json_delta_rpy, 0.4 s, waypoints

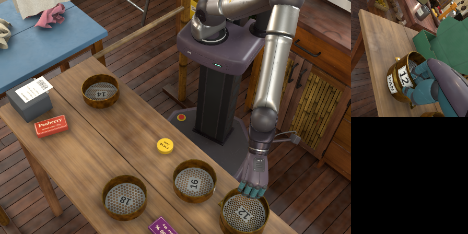R 515 412 76, 12 -7 -99, 87 48 7, 0, tips 18 42 123, 23 56 125, 4 50 125, -13 50 122, -27 52 109. Camera 1179 531 1212, -54 -32 -78, -53 85 1

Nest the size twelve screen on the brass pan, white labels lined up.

{"arm": {"position": {"x": -1.8, "y": -0.3, "z": -14.5}, "rotation": {"roll": 0.7, "pitch": -6.6, "yaw": -0.1}, "thumb": {"thumb_x": -10.3, "thumb_y": 25.8, "thumb_z": -14.0}, "index": {"index_x": -3.0, "index_y": -16.1, "index_z": -6.8}, "middle": {"middle_x": 1.0, "middle_y": -5.0, "middle_z": -3.2}, "ring": {"ring_x": 0.1, "ring_y": 0.5, "ring_z": -0.2}, "little": {"little_x": 1.9, "little_y": -4.9, "little_z": -2.0}}}
